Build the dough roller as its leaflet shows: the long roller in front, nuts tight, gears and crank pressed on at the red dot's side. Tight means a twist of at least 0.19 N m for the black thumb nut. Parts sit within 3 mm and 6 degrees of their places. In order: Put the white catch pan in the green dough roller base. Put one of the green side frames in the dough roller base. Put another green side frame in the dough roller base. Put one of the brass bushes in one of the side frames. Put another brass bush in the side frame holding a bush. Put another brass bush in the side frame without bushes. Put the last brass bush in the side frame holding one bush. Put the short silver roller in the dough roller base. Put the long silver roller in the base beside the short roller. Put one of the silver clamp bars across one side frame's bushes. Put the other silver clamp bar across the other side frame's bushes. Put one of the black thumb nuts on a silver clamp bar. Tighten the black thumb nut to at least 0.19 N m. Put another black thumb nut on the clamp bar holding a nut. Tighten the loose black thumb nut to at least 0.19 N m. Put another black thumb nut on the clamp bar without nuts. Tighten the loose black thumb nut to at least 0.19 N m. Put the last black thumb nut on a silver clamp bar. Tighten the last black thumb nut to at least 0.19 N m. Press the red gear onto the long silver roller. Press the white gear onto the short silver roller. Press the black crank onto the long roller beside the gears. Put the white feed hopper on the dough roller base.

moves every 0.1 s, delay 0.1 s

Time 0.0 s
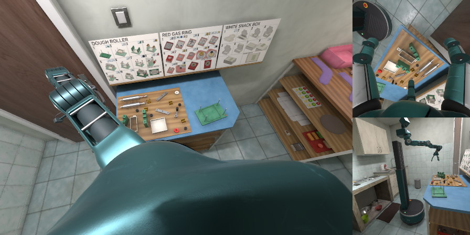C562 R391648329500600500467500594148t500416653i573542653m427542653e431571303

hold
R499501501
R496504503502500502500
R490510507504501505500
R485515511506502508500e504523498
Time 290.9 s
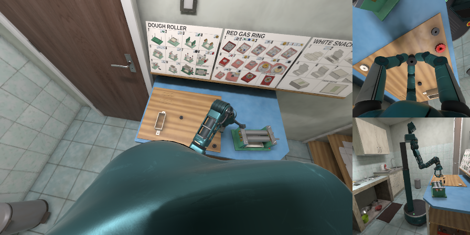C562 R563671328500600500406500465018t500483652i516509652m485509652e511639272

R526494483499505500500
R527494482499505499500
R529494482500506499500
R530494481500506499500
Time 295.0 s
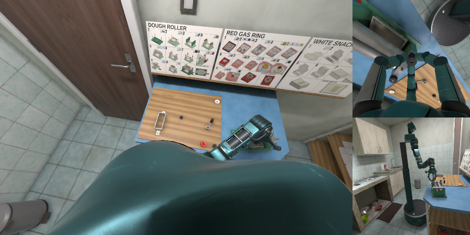C562 R598672306500600500401500488018t500483652i516509652m485509652e528634269

R500501500500529500500t500521488i473482479m527485480
R500501500500537500500i472482479m527485480
R500501500500536500500t500516492i478486486m521488487
R500500500499523500500t500505498i492495497m507496497
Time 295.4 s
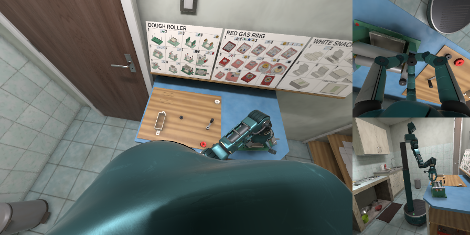C562 R598672306500600500404500529017t500484651i516509651m486508651e530633272

R500500500499509500500t500499500i500500501m499500500
Rt500499500i501500500m499501500
Rt500498500i501501500m499501500
Rt500498500i502501499m499501500
Rt500496500i503502500m497502500
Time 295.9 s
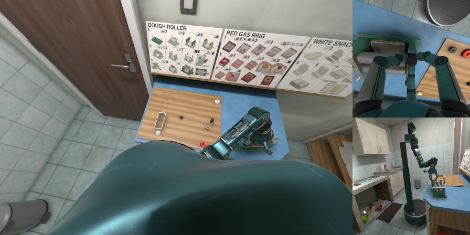C562 R598672306500600500409500542023t500481652i518510652m483510652e531631275

Ri503502500
Rt500497500i502501500
Rt500498500m498501500
R500499500t500498500
R499493501i501500501
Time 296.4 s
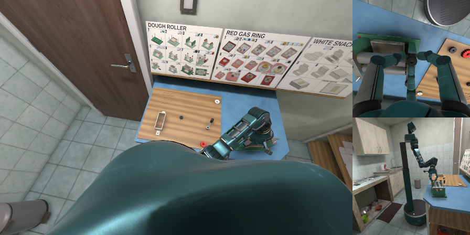C562 R598672306500600500409500542030t500477652i520512652m480511652e531631275

R499487501m499501501
R499487503
R499491505t500502501i498499500m501499501
R499496508t500504501i495497500m504497500
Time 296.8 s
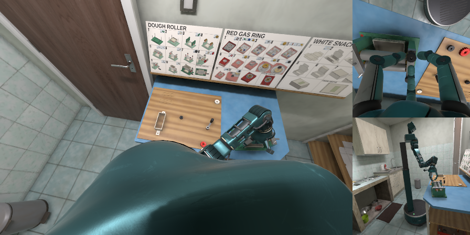C562 R598669307500600500409500542033t500476652i521512653m479512653e532630275

R499499509m505497500
R499500509t500506500i495497500m505497500
R499500509t500506500i495497500m505497500
R499501508t500506500i495497500m505497500
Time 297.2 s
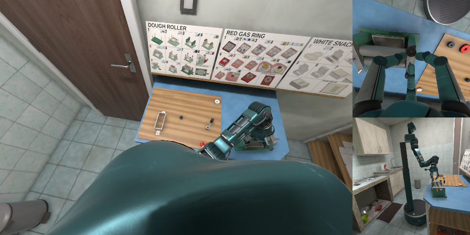C562 R597668310500600500409500542022t500480653i517510653m483510653e532629277

R499502507t500506500i495497500m505497500
R499505504t500506500i495497500m505497500
R500507502t500506499i495497499m505497499
R500508500t500506499i494497499m506497499
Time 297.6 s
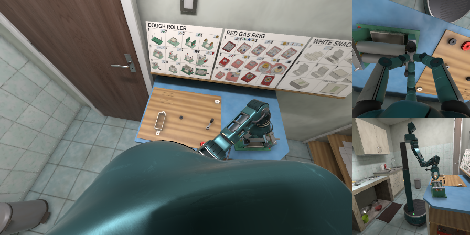C562 R597668313500600500409500542008t500488653i511506653m489506653e533628279

R500506500t500505500i495497500m505497500
Rt500504500m505497500
R499501499t500504498i494497497m506497497
Rt500506497i493496496m507496496
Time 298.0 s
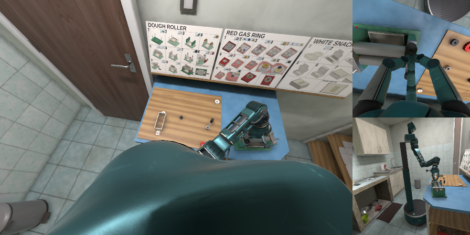C562 R597671313500600500409500542000t500492654i507504654m493504654e532628279

R500500500
Ri493496496
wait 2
R500499496
R503499493
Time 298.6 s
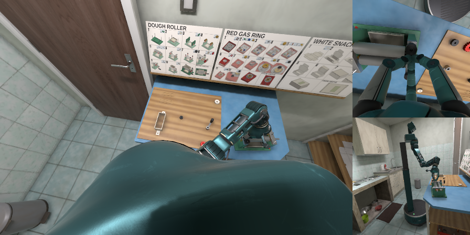C562 R597671313500600500409500542000t500493653i507504653m493504653e532629279

R513499493
R521500493
R517500483t500514493i483490489m517490489
R505502471t500523486i474485479m527484479
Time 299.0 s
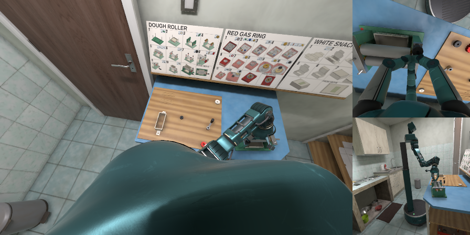C562 R603670310500600500409500542000t500493653i506503653m493504653e536627278

R491503466t500527482i470483474m531482473
R480504471500500501500m531482473
R475502492
R473503511
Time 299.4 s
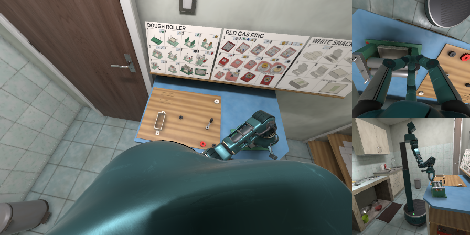C561 R599670301501600501409500542000t500494653i505503652m495503653e531632273

R477504526t500523485i473484478m527485478
R487504532t500517489i480489485m519489485
R506502526t500516490m519489485
R524501519t500524483i471483474m529483474
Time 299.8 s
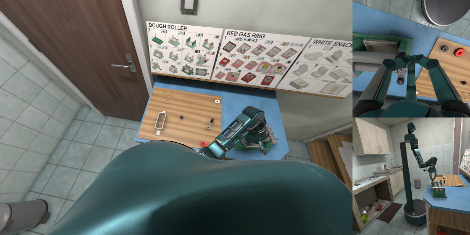C561 R592671308500600500409500542000t500494653i506503653m494503653e529633274

R533501506i470483474m530483474
R533501495t500524484
R518501482t500525483m530483474
R502502472
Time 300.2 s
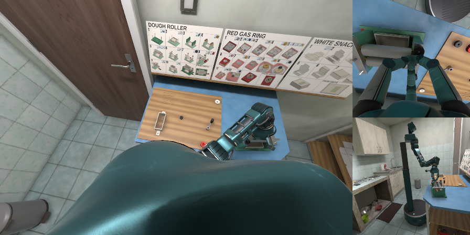C562 R603671310500600500409500542000t500494652i505503652m494503652e535627277

R488503469
R480504474
R476503492i470483475
R473503511
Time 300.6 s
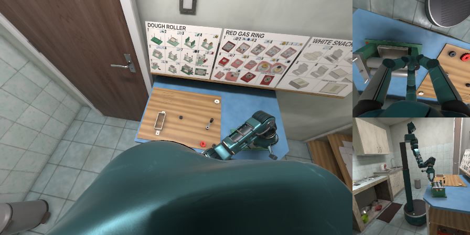C561 R599670300501600501409500542000t500494652i505503652m495503652e531632272

R477504525m529483475
R486504532t500519488i477486482m522487483
R505503527t500512492i484491489m515491489
R523501520t500505496i493496495m507496495
